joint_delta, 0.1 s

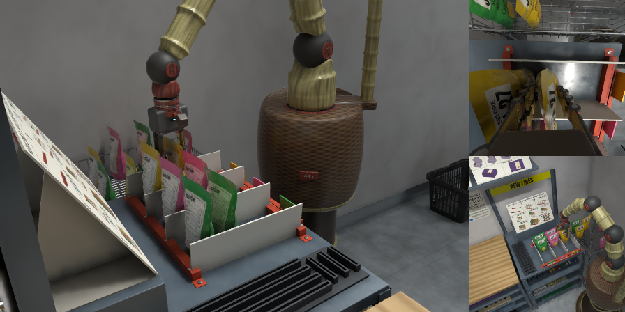R joints 40 17 34 89 0 40 95, 465 -363 94, -1 1 -100, -70 71 1, 42. Torso joints 259. Base. Camera 1493 -22 600, -90 -15 -40, -15 99 -3

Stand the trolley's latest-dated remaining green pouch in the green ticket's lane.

B500500500
